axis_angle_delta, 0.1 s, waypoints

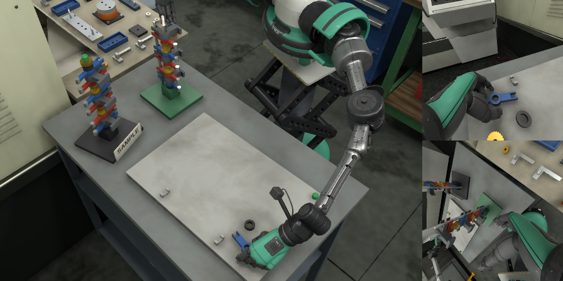R 404 -235 247, -2 99 -17, 40 -15 -90, 96, tips 15 -12 123, 21 106 124, 4 106 125, -13 107 122, -28 104 102. L 601 557 35, 11 -46 -88, -97 -25 1, 30, tips 15 -16 125, 15 -78 125, 6 -43 74, -10 -40 66, -21 -39 59. Base. Camera 918 925 1079, -31 -55 -77, -86 50 -1

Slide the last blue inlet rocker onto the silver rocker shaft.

right position: 0.0 0.0 0.0; thumb: 0.0 0.0 0.0; ring: 0.0 0.0 0.0; little: 0.0 0.0 0.0
left position: 0.0 0.0 0.1; rotation: -0.14 0.38 0.91 0.4; gripper: 2.7; thumb: 0.0 -0.3 0.0; index: 0.0 0.3 0.0; middle: 0.0 0.0 0.0; ring: 0.0 0.0 0.0; little: 0.0 0.0 0.0
base: 0.0 0.0 0.0
